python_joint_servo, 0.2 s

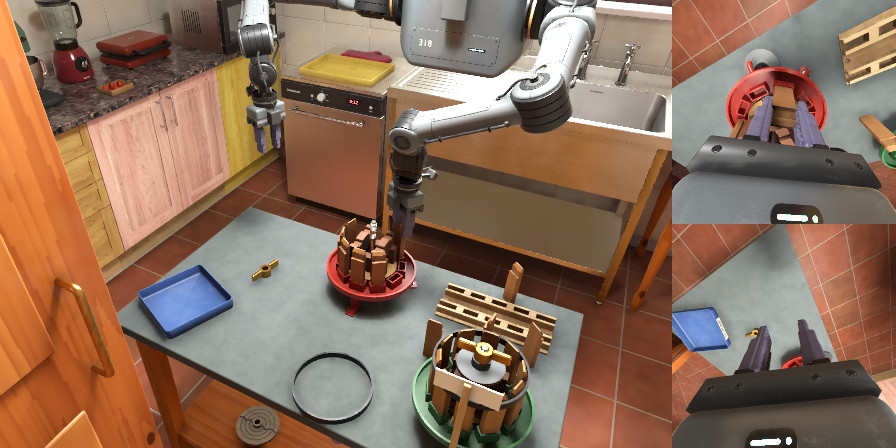R joints 105 82 -121 123 -75 -7 56, 335 -417 1102, 0 0 -100, -95 30 0, 40. L joints 77 8 -114 99 -66 -17 144, 348 5 971, 1 0 -100, 58 82 0, 33. Torso joints 777. Base. Camera 1360 367 1731, -72 -40 -58, -48 87 0
right.servo_j([1.840, 1.439, -2.118, 2.142, -1.313, -0.120, 0.980])
right.gripper.move(0.040)
left.servo_j([1.345, 0.144, -1.983, 1.719, -1.156, -0.290, 2.518])
left.gripper.move(0.033)
torso.move(0.777)
base.move(0.000, 0.000, 0.000)

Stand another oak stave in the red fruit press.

left.servo_j([1.337, 0.138, -1.987, 1.702, -1.152, -0.289, 2.509])
left.gripper.move(0.000)
